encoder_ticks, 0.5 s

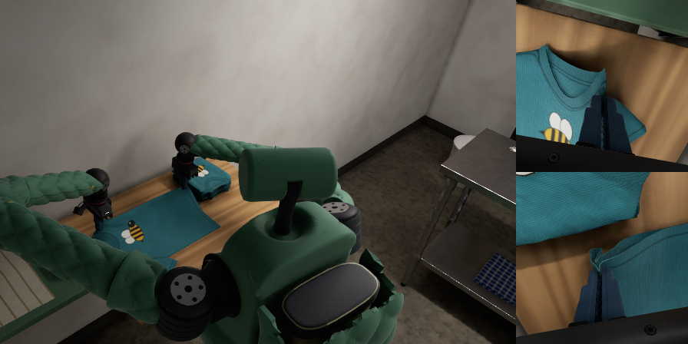R joints 67 41 -73 94 73 -92 -49, 830 -211 906, 0 0 -100, -99 -16 0, 3. L joints 102 38 -123 103 -87 63 -18, 767 174 907, 0 1 -100, 99 16 0, 4. Torso joints 722. Camera -486 617 2153, 59 -55 -59, -60 -79 13
2810,2516,1216,3119,2875,1002,1491,3,3211,2478,648,3225,1060,2766,1840,4,722

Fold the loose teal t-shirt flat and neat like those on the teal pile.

2827,2518,1215,3125,2889,992,1495,1,3224,2484,657,3231,1072,2782,1836,6,724
